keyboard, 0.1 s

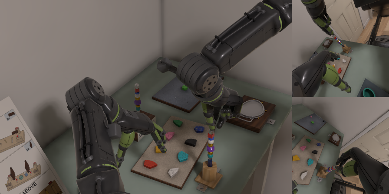R 145 600 734, -1 100 -1, 67 1 74, 1, tips 15 39 125, 24 55 125, 7 55 125, -10 40 64, -22 39 58. L -34 652 689, 2 100 -1, -90 1 -43, 96, tips 15 12 123, 21 -106 124, 4 -106 125, -13 -107 122, -28 -104 102. Base. Camera 789, -2 57 82, 100 3 0

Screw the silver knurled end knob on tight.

R> d1 r6 z31 ring 0 0 1
